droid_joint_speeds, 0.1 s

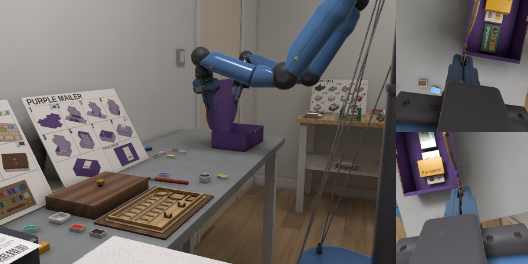R joints 4 22 89 30 -105 -82, 578 -140 188, 9 48 -87, 100 -6 7, 7. L joints 4 26 82 30 -106 -88, 594 140 188, 4 -48 -88, -100 5 -7, 6. Torso joints 762. Base. Camera 21 1516 361, 41 -89 -19, -91 -41 0

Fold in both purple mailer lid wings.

[-0.01, 0.04, -0.05, -0.01, -0.04, 0.02, 1.00, 0.00, 0.02, -0.05, 0.01, 0.00, 0.01, 1.00, 0.000, 0.000, 0.000, 0.00]
